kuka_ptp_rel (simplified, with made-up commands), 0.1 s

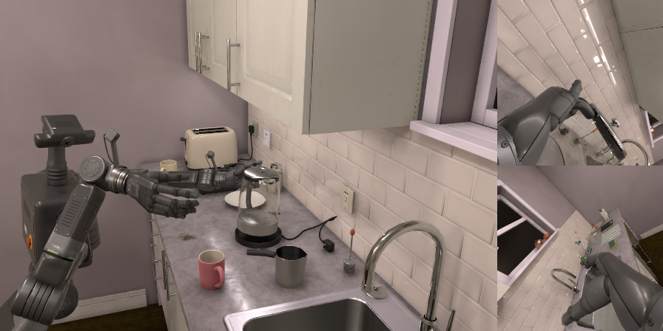R joints 98 120 -27 124 -119 90 -52, 217 -600 414, 95 -29 -13, -29 -95 -5, 96, tips 15 -12 123, 21 106 124, 4 106 125, -13 107 122, -28 104 102. L joints 87 1 -74 54 31 3 137, 678 -201 213, 0 -99 16, -100 0 -4, 0, tips 54 -100 78, 22 -50 81, 5 -50 78, -12 -48 73, -29 -48 71. Torso joints 217. Base. Camera -187 -1459 800, 52 79 -33, 83 -55 0

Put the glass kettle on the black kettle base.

L: PTP_REL {A1 0.65, A2 -0.51, A3 -1.51, A4 -1.76, A5 0.58, A6 1.79, A7 0.90}
